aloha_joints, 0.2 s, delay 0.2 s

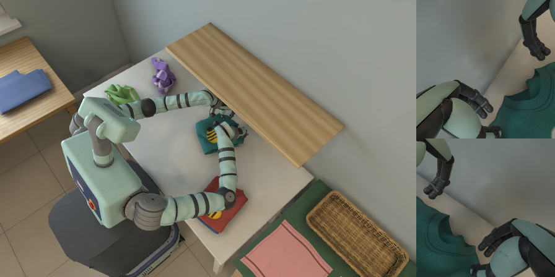R joints 71 39 -46 88 61 -97 99, 665 -128 49, 7 9 -99, 97 -24 5, 22, tips 12 22 105, 18 57 106, 3 57 105. L joints 78 16 -32 57 60 -75 40, 710 -1 48, 1 -12 -99, -92 38 -5, 22, tips 13 -22 104, 18 -56 105, 3 -57 106. Torso joints 153. Base. Camera 66 -590 1276, 34 39 -86, 76 -65 0
[1.361, 0.286, -0.566, 0.988, 1.049, -1.307, 0.697, 0.28, 0.013, -0.022, 0.104, 0.018, -0.056, 0.105, 0.003, -0.057, 0.106, 1.243, 0.675, -0.807, 1.533, 1.060, -1.699, 1.726, 0.27, 0.012, 0.022, 0.105, 0.018, 0.057, 0.106, 0.003, 0.057, 0.105, 0.153, 0.000, 0.000, 0.000]

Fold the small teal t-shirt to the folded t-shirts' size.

[1.365, 0.264, -0.568, 0.921, 1.058, -1.296, 0.675, 0.28, 0.012, -0.021, 0.104, 0.018, -0.057, 0.105, 0.003, -0.057, 0.106, 1.224, 0.671, -0.817, 1.500, 1.056, -1.635, 1.691, 0.27, 0.012, 0.022, 0.105, 0.018, 0.057, 0.106, 0.002, 0.057, 0.106, 0.153, 0.000, 0.000, 0.000]
